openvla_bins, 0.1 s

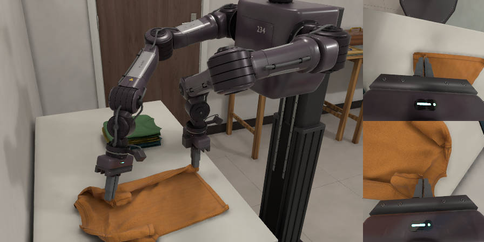R -209 218 968, -19 98 10, -48 0 -88, 3. L 47 145 1143, -1 89 45, 44 41 -80, 3. Base. Camera 685, 1 -90 -44

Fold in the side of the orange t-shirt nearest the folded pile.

129 133 128 128 128 128 1 129 132 128 128 128 128 5 128 128 128
